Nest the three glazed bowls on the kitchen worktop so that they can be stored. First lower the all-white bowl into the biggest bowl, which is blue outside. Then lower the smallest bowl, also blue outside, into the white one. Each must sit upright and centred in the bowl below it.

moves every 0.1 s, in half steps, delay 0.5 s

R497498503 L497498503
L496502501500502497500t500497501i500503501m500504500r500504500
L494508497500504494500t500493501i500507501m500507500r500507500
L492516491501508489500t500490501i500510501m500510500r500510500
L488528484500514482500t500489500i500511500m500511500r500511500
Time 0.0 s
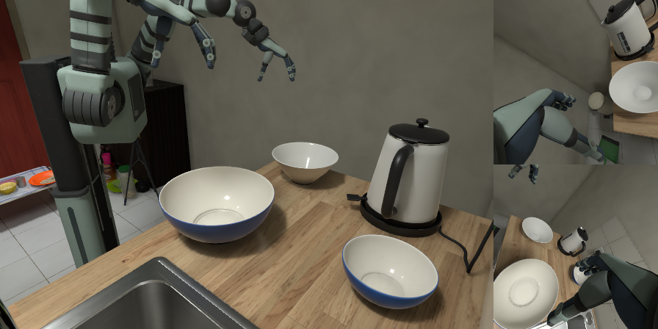C526 R471519395500600499600500508081t513490603i518589604m503590605r489590602e416476443 L522543490500600500400500492081t513510603i518411604m503411605r489410602e439492526

L484536477498518474500t500489500i500510500m500511500r500511500
L483542472499522472500t500489500i500510500m500511500r500511500
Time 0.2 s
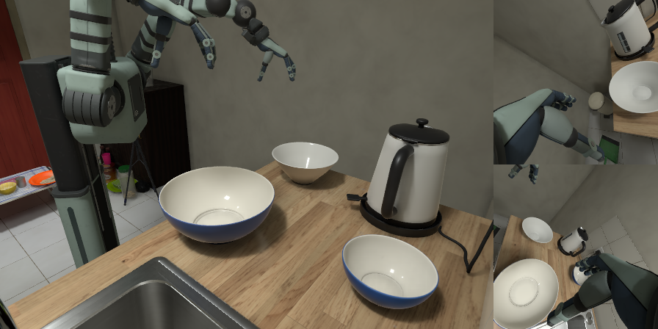C526 R470519395500600499600500508081t513490603i518589604m503590605r489590602e416476443 L522543490500600500400500492081t513510603i518411604m503411605r489410602e439492526

L482544471500522470500t500489500i500511500m500511500r500511500
L480546469500522470500t500494500i500502500m500501500r500505500
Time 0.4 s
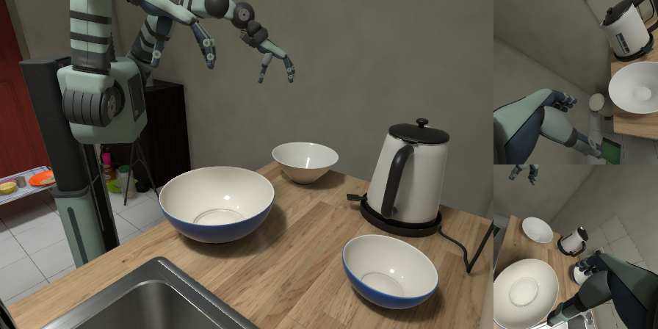C526 R471519395500600499600500508081t513490603i518589604m503590605r489590602e416476443 L522544489503600500400503494077t513506605i518416606m503416605r489415602e439492527

L480548469499524469500t501483498i500508499m500504499r500505500
L482548471497524470500t500499500i500502500m500502500r500502500
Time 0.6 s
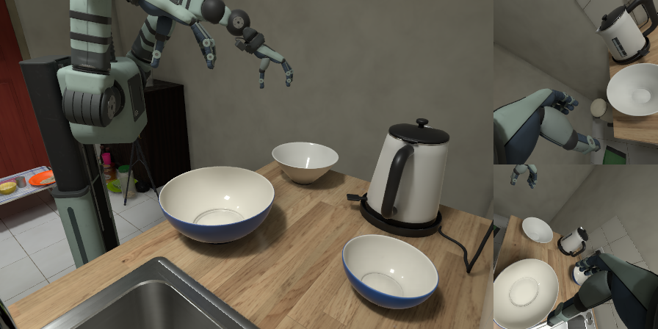C526 R471519395500600499600500508081t513490603i518589604m503590605r489590602e416476443 L521547487511599500401511500063t513499605i518423605m503422605r490422602e439491530

L483548472499522472500t500499500m500501500r500502500
L483548472500522470500t499505500i500500501m500503500r500501500
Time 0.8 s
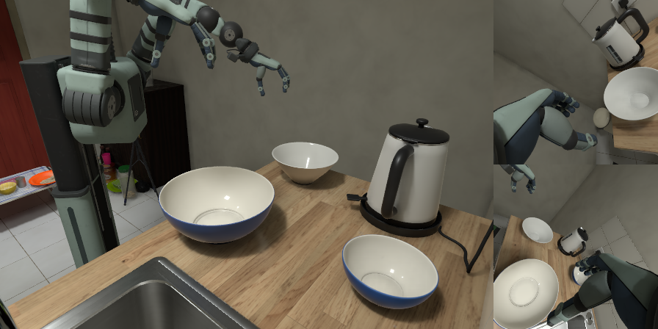C526 R470519395500600499600500508081t513490603i518589604m503590605r489590602e416476443 L520552484521598499403521508051t513492605i518429606m503429605r490429602e439490533

L484548471499522469500t500502500i500501500m500502500
L486548470499524469500i500501500
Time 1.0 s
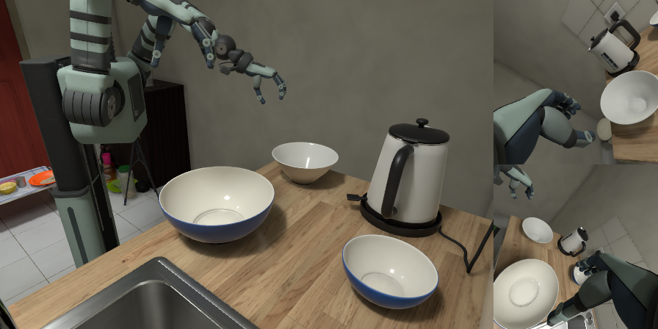C526 R470519395500600499600500508081t513490603i518589604m503590605r489590602e416476443 L519556481529596497405529514043t513488605i518433606m503432605r490433602e439490533

L489548470499522472500e536542481
L493548471498520474500e543550488
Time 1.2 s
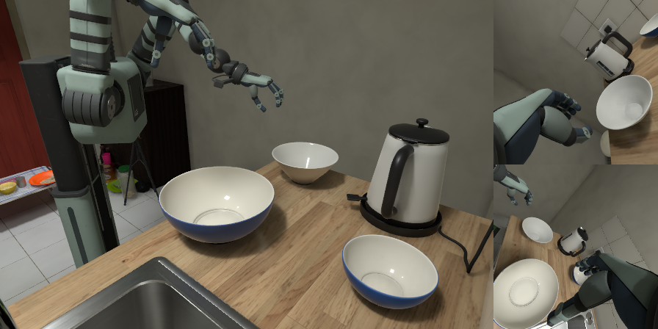C526 R470519395500600499600500508081t513490603i518589604m503590605r489590602e416476443 L517561477539592493411540522034t513481604i518436605m503433605r490434602e440491533

L497540476500516479500e537546493
L501526483501510486500e526534493
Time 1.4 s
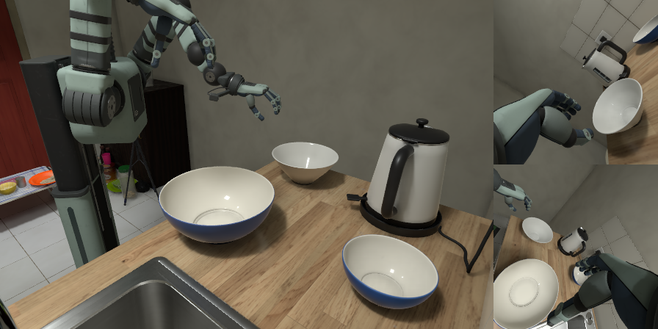C526 R471519395500600499600500508081t513490603i518589604m503590605r489590602e416476443 L516566474548587490418549529038t513485604i518435606m503434605r490435602e442493531

L500514492499506493500e513518494
L497504497
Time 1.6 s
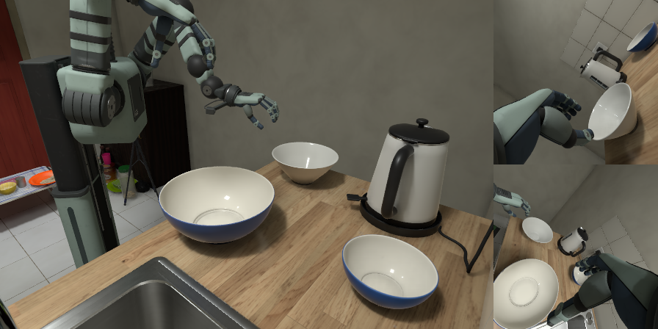C526 R470519395500600499600500508081t513490603i518589604m503590605r489590602e416476443 L515572469559579484429560537037t513485604i518436606m504435605r490435602e445497527

hold
hold
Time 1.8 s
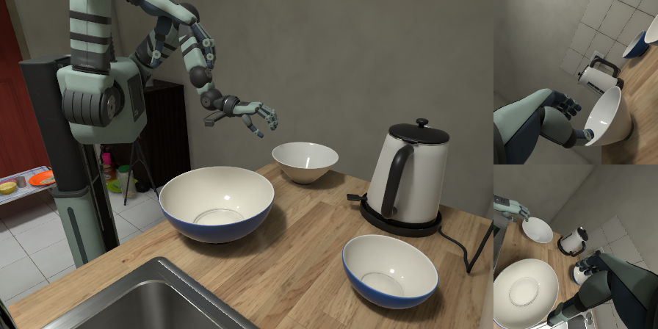C526 R470519395500600499600500508081t513490603i518589604m503590605r489590602e416476443 L515577466564574480437566541037t513486604i518436606m504436605r490435602e449502526

hold
hold
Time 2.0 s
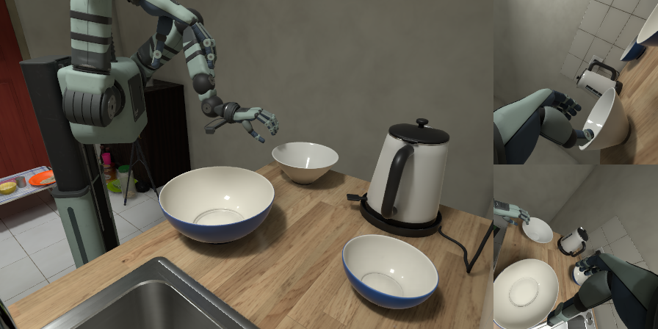C526 R471519395500600499600500508081t513490603i518589604m503590605r489590602e416476443 L515580464567571478441568543037t513486604i518436606m504436605r490435602e452506525

hold
L496496504
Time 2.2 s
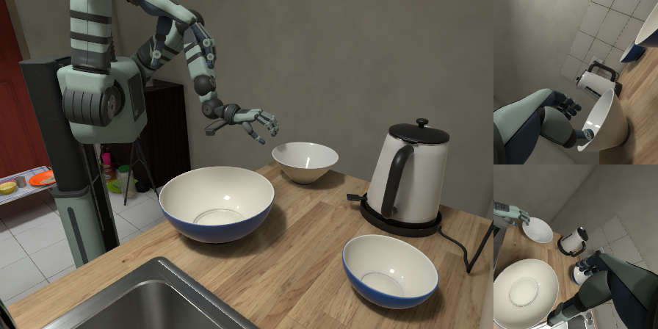C526 R470519395500600499600500508081t513490603i518589604m503590605r489590602e416476443 L515580464567571477442569543037t513486604i518436606m504436605r490435602e453506525

hold
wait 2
L501508499t500498500i500503500m500502500r500502500e507512499
